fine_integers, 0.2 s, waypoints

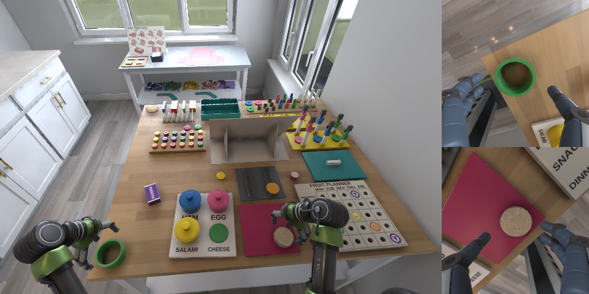R 415 -259 944, 0 0 -100, -68 -73 0, 82, tips 0 -50 145, 12 49 146, -12 49 146. L 383 388 959, 1 0 -100, 89 -45 0, 108, tips 0 63 145, 12 -62 147, -12 -62 147. Base. Camera 113 -3 1691, 70 -3 -71, -5 -100 0
41462,-25863,94371,29198,-11539,-5,8243,0,-5033,14524,1151,4930,14645,-1151,4912,14646,38343,38789,95924,-26747,-16474,-134,10790,0,6330,14529,1151,-6187,14695,-1152,-6152,14692,0,0,0

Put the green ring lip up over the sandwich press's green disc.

41462,-25864,94371,29203,-11542,-8,8251,0,-5040,14519,1152,4909,14622,-1151,4920,14638,38237,38719,94964,-26749,-16476,-133,10824,0,6350,14591,1151,-6224,14688,-1151,-6188,14685,-7,-17,1
